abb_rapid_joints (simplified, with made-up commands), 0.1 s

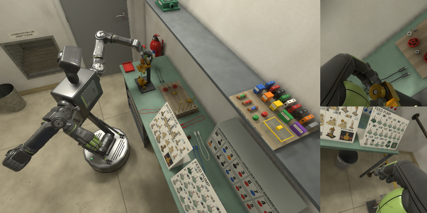R joints 27 94 18 137 -81 93 -132, 303 -314 1205, 0 0 -100, 100 1 0, 96, tips 15 -12 123, 21 106 124, 4 106 125, -13 107 122, -28 104 102. L joints 53 118 -54 111 80 -59 46, 320 592 1107, -1 1 -100, -77 -64 0, 19, tips 17 -28 124, 24 -62 125, 5 -62 125, -10 -43 56, -22 -42 51. Torso joints 470. Base. Camera 771 -607 2114, -15 58 -80, 95 30 4
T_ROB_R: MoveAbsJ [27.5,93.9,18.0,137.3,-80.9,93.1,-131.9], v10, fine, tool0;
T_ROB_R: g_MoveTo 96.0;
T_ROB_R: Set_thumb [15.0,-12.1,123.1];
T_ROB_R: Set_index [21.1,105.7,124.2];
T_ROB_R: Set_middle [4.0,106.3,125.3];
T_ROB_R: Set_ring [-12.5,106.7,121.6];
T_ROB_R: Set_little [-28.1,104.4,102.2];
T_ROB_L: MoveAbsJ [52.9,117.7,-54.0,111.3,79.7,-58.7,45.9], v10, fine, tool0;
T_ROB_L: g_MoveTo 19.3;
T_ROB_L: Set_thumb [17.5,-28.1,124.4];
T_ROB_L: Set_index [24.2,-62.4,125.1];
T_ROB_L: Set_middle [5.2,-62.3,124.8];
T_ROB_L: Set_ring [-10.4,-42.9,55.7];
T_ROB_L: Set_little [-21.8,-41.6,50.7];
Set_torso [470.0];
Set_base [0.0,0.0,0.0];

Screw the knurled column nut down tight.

T_ROB_R: MoveAbsJ [27.4,94.0,18.0,137.3,-80.9,92.9,-131.9], v10, fine, tool0;
T_ROB_R: Set_thumb [14.9,-12.0,123.1];
T_ROB_L: MoveAbsJ [55.2,118.1,-56.4,108.9,86.6,-54.5,31.8], v100, fine, tool0;
T_ROB_L: g_MoveTo 4.6;
T_ROB_L: Set_thumb [15.3,-54.0,115.4];
T_ROB_L: Set_index [22.0,-50.3,120.9];
T_ROB_L: Set_middle [5.5,-51.9,120.3];
T_ROB_L: Set_ring [-10.5,-42.6,55.8];
T_ROB_L: Set_little [-21.2,-41.2,50.9];
